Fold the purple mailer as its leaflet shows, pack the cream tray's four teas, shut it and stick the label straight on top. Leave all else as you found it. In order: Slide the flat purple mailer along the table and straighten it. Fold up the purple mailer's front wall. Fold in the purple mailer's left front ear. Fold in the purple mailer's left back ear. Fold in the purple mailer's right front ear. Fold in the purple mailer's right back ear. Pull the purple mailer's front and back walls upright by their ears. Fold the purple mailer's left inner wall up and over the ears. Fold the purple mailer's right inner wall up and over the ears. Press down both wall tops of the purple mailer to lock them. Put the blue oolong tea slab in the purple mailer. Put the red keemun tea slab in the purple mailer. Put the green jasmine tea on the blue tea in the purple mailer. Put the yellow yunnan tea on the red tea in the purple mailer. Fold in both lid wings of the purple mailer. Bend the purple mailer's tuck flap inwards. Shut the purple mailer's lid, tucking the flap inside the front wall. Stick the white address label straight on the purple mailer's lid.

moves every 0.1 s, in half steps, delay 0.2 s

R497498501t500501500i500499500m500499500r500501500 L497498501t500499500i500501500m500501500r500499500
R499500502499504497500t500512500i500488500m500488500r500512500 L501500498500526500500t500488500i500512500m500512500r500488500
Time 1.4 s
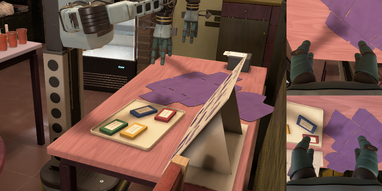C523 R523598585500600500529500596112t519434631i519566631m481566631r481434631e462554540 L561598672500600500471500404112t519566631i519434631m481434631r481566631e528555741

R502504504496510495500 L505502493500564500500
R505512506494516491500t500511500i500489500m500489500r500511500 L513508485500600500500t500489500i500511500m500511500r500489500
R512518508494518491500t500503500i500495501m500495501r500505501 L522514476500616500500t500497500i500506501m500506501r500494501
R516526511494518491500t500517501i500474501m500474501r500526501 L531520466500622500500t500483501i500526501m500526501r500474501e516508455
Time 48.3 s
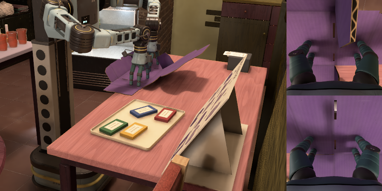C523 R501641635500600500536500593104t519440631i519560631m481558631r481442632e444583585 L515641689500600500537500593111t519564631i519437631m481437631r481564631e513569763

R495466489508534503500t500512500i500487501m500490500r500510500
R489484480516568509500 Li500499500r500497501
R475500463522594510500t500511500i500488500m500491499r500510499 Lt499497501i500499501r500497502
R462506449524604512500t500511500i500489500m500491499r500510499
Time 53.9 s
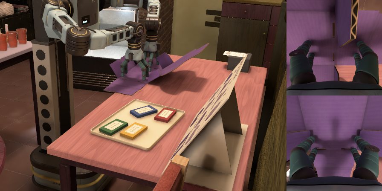C523 R495638644504599511593500463092t519447631i519555632m481553631r481446631e440585583 L515641690500600500537500593110t519563631i519437631m481436631r481563631e513568764

R475496431516500494500t500510500i500489500m500490500r500511500
R467494414516496494500t500508500i500489500m500491500r500509500
R470482416512476496500t500504500i500489500m500495500r500505500
R479472432508448498500t500505500i500496500m500495500r500505500 Lm500505501
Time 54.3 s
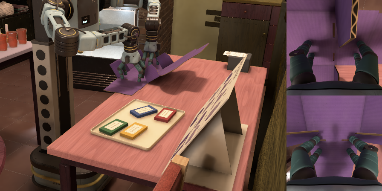C523 R492638635507598520593500464067t519459631i519542631m481541631r481459631e431584578 L515641689500600500537500593110t519563631i519437631m481436631r481563631e513568764

R496452449504420501500t500505500i500495500m500495500r500505500
R512438462503402499500t500505500i500495500m500495500r500505500
R532432476502392501500t500505500m500495500r500505500e566476517
R555432492502388501500t500505500i500495500m500495500r500505500e593478531
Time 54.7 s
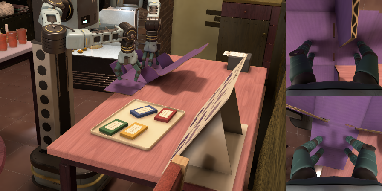C523 R489632623501597526600500495053t519465631i519535632m481535631r481465631e420581573 L515641689500600500537500593110t519563631i519437631m481437631r481563631e513569764

R593436513500386500500t500505500i500496500m500495500r500505500e634474559
R622442531500386500500t500508498i500487497m500488498r500512498e659472591
R627452542500386500500t500502500i500498500m500498500r500503500e656454608
R608464541498394499500e627444608 Lm500504502
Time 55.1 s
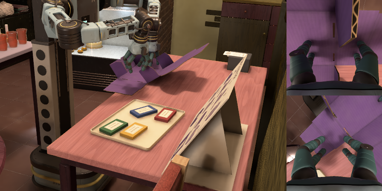C523 R499620622485596523582499557042t519471631i519529632m481530631r481470631e434577578 L515641689500600500537500593110t519563631i519437631m481437631r481563631e513568764

R568476528497426498500i500504501
R532488513497462498500m500502500r500498500
hold
Li500501501
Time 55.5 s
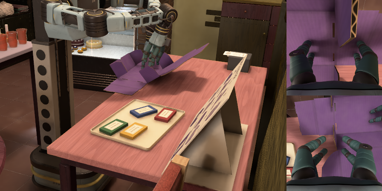C523 R515614628475596511539500592039t519472631i519527631m481528631r481473631e457569595 L515641690500600500537500593110t519563631i519437631m481437631r481563631e513568763

R503502499
hold
hold
R499524504502500504500t500506500i500494500m500495500r500505500
R496546509504500508500t500512500i500488500m500489500r500511500
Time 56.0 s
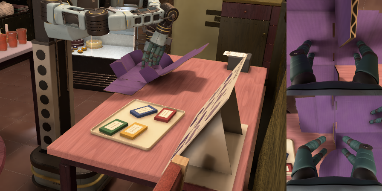C523 R516614628475596510537500593039t519472631i519528631m481528631r481472631e458568597 L515641690500600500537500593110t519563631i519437631m481437631r481563631e513568764

R489564512503500509500i500488500m500488500r500512500
R486566510503500507500t500506500i500494500m500493500r500505500
R483558507t500503500i500496500m500495500r500505500
R487546505t500504499i500494498m500496499r500505499 Lm500505502
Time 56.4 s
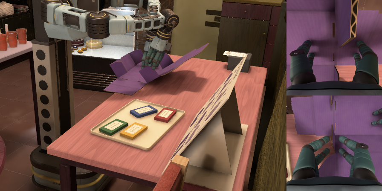C523 R515621629472595511537500593019t519483631i519518631m481519631r481481631e459572598 L515641690500600500537500593110t519563631i519437631m481437631r481563631e513568764

R492528502t500511496i500484494m500486495r500515495 Li500502500
Rt500506500i500495500m500495500r500505500 Lt499495501
R500506500i500498501r500503501
Rt500496501i500506502m500505502r500500502 Lm500505501
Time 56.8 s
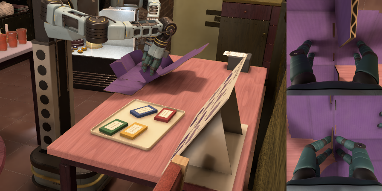C523 R512629630471595512537500593003t519490630i519509629m481511629r481490629e457576597 L515641689500600500537500593110t519563631i519437631m481437631r481563631e513568764

Rt500496500r500502501
Rr500504501
Rr500504500
Rt500501500i500499500m500498500r500502499 Lr500493502
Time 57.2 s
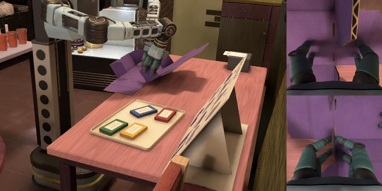C523 R512629630471595512537500593009t519487631i519512631m481514631r481491631e457576597 L515641689501600500537500593110t519563631i519437631m481437631r481563631e513568764

Rt500509496i500486494m500486494r500513493
Rt500516493i500475488m500475488r500523486
Rt500518490i500472483m500472483r500527481 Lt500495502
Rt500514493i500476486m500475485r500527482 Li500501501m500505502
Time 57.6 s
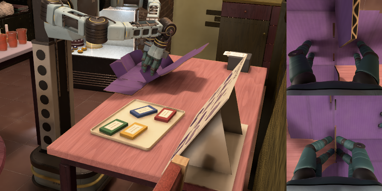C523 R512629630471595512537500593001t519491629i519509629m481510629r481494630e457576597 L515642689501600500537500593110t518563631i519437631m481437631r481563631e513568764

Ri500478486
hold
Li500501501
R500498500499500497500
R492498504493500483500 Li500501501
R483496507486500468500
R473496511482498456500 Lt499495502
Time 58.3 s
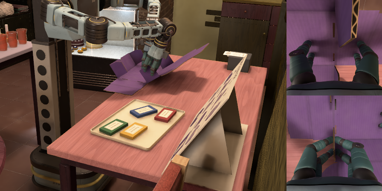C523 R512629630471595512537500593000t519493628i519507629m481508629r481495630e457576597 L515641689500600500537500593110t519563631i519437631m481437631r481563631e513568764

R470498511480500452500e442490443
R469502513481500450500e445488450
R469504513483500451500e448490456
R469506513483500454500e453500465
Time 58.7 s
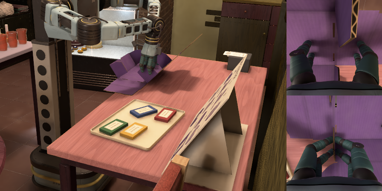C523 R509629632493600502537500593000t519493628i519506628m481508629r481495630e449576588 L515641689500600500537500593110t518563631i519437631m481437631r481563631e513568764

R470508511484500457500
R472512512487500466500 Lt500494502m500505502r500492503
R472512512492500477500
R476516510
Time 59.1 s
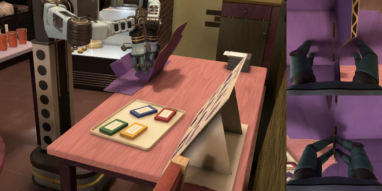C523 R504630633522597492537500593000t519493628i519506628m481508629r481495630e441575582 L515641689500600500537500593110t518563631i519437631m481437631r481563631e513568764

R482518509 L500520500t500497502i500498501m500503502r500495503
R488518506 L500504500t500498502m500502502r500496503
R492518504 L499484502t500494501i500506500m500508501r500491501
R493516503501498506500 L492464504497498491500t500489499i500509499m500511499r500489499
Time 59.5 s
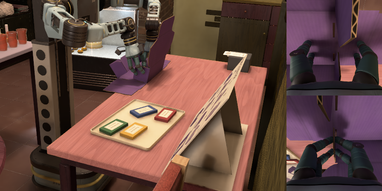C523 R501632635533594488537499593000t518493628i519507629m481508629r481495630e438576580 L515641689500600500537500593110t519563631i519437631m481437631r481563631e513568764

L481446506493500483500t500491499r500491499
L465434515490500476500t500492499i500509499m500508499r500493498
L455434520489500473500t500490499i500510499m500510499r500491499
L451440522489500473500t500489500i500511500m500511500r500490500e489466526
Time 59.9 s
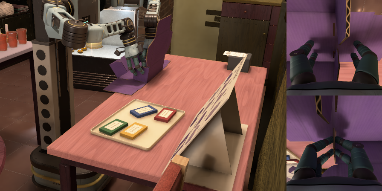C523 R501632635534593487537499593000t518493629i519507629m481507628r481495629e438577580 L514637690504600498537500593094t519554632i519444632m481446632r481554632e513566766

L452448520489500473500t500489500i500511500m500512500r500489500
L465464515492500477500t500488500i500512500m500512500r500488500
L477480508493500483500t500489500i500512500m500512500r500489500
L489492505t500488500i500511500m500512500r500489500
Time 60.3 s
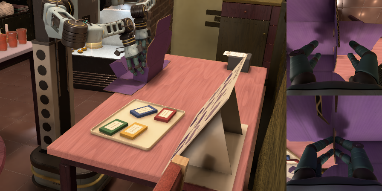C523 R501632635535593487537499593000t518493629i519507629m481507628r481495629e438577580 L507626693521597492537500593071t519542631i519455631m481457631r481544631e511561771

Lt500490500i500512500m500511500r500488500
Lt500495500i500510500m500505500r500495500
Lt500496500i500505500m500505500r500494500
Lt500496499i500505499m500506499r500494499
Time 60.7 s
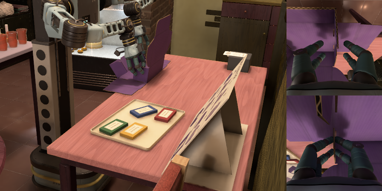C523 R501632635535593487537499593000t518493629i519507629m481507628r481495629e438576580 L504623694528595489537500593045t519529631i519468631m481470631r481532632e510560773

Lt500488496i500516495m500518495r500482495
Lt500500499i500502500m500501500r500498500
Lt500503501
L496500502
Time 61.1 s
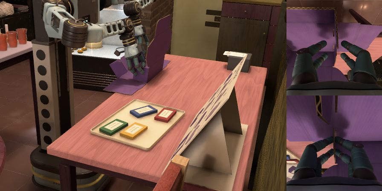C523 R501632635535593487537499593000t518493629i519507629m481507628r481495629e438576580 L504623694528595489537500593030t519522630i519476630m481478630r481523631e510560773

hold
Lr500502500
hold
hold
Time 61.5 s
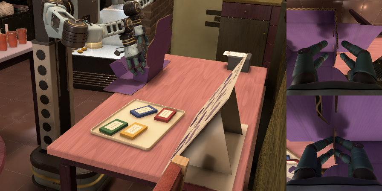C523 R501632635535593487537499593000t518493629i519507629m481507628r481495629e438576580 L504623694528595489537500593033t519525631i519476631m481476631r481524631e510560773

L501500503t500495500i500505500m500505500r500495500
L499500504
L501500506t500495500i500505500m500505500r500495500
L500500507t500495500i500505500m500505500r500495500
L499500504t500495500i500505500m500505500r500495500
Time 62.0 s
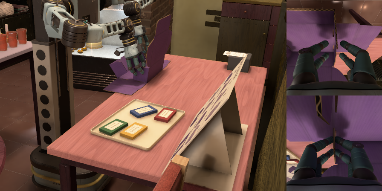C523 R501632635535593487537499593000t518493629i519507629m481507628r481495629e438576580 L504623695528595489537500593026t519521631i519479631m481479631r481521631e510560773

Lt500498499i500503499m500503499r500497499
Lt500493498i500510497m500510497r500490497
Lt500495500i500505500m500505500r500495500
Lt500497501
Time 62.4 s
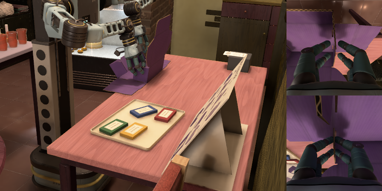C523 R501632635535593487537499593000t518493629i519507629m481507628r481495629e438576580 L504623695528595489537500593017t519517631i519484631m481484631r481517631e510560774

Lt500497501i500502501m500502501r500498501
Lt500496501i500503501m500503501r500497501
Lt500495500i500504500m500504500r500496500
Lt500494500i500505500m500504500r500496500
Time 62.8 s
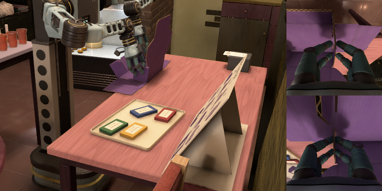C523 R501632635535593487537499593000t518493629i519507629m481507628r481495629e438576580 L504623695528595489537500593007t519512631i519489631m481489631r481512631e510560774

Lt500495499i500505500m500505500r500495500
Lt500499499i500500499r500495500
Lt500494497i500509496m500507497r500493497
Lt500489494i500517491m500515492r500486492
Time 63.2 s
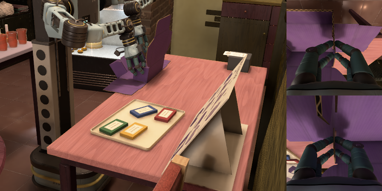C523 R501632635535593487537499593000t518493629i519507629m481507628r481495629e438576580 L504623695528595489537500593000t519507632i519491632m481493631r481507631e510560774

Lt500485492i500523487m500521487r500480487
Lr500481488
Lr500481489
Lt500486493
L506500499498500496500i500522488m500519489
L516504494496500488500
L526510491492500480500
L531514487491500474500
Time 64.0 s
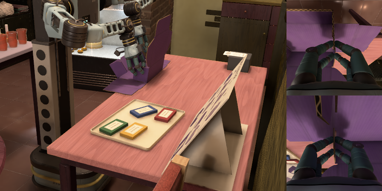C523 R501632635535593487537499593000t518493629i519507629m481507628r481495629e438576580 L504623695529595488537500593000t519506630i519493631m481495630r481505630e510560774

L528518488490500476500
L527522489493500483500
L523522492496500492500
L520520492502500504500
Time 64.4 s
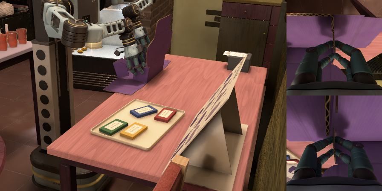C523 R501632635535593487537499593000t518493629i519507629m481507628r481495629e438577580 L509625693540590484537500593000t519506630i519493631m481495630r481505630e510561773

L515516493505500513500
L515516493508500520500
Ri500477485m500477487r500526484 L513516495508500520500
hold
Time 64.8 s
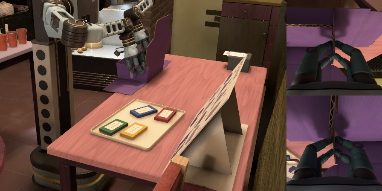C523 R501632635535593487537499593000t518493629i519507629m481507628r481495629e438577580 L512628692541590484537500593000t519506630i519493631m481494630r481504629e511563773

L512516496503500509500
hold
hold
hold
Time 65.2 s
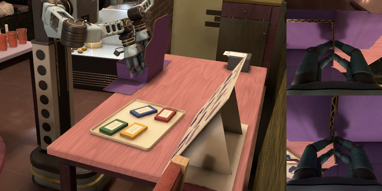C523 R500632635535593487537499593000t518493629i519507629m481507628r481495629e438577580 L512628692533593487537500593000t519506630i519493631m481494630r481501627e511562772

R500510500502500508500t500510495i500482490m500482491r500520489
R499506502502502508500t500504498i500494497m500494497r500507497
R499502502t500499500i500501500m500501500r500499500
R496498502503502509500
R492494504506502516500t500497500i500502500m500502500r500497500
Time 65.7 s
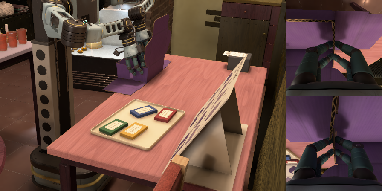C523 R500632635534593487537499593000t518493629i519508629m481508628r481494629e438577580 L513628692533594487537500593000t519506630i519493631m481493630r481501626e511562772

R485494507510502524500t500496500i500504500m500504500r500496500 L508514498
R478494511511500530500t500492501i500508500m500508501r500490500
R474494513513500531500i500507501m500508502r500491501
R474496513513500531500t500494501i500506501m500505502
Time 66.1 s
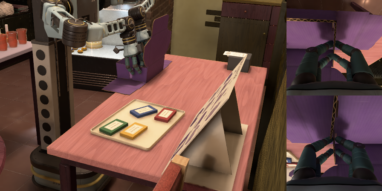C523 R498631636525596490538499592006t518489629i519511630m481512628r481491629e439576580 L513628692533594487537500593000t519506630i519493631m481492631r481501626e511562772

R480498511513500531500t500497501r500496501
R488500506510500521500i500502501m500501501
Rt500499501
R500500500502500504500
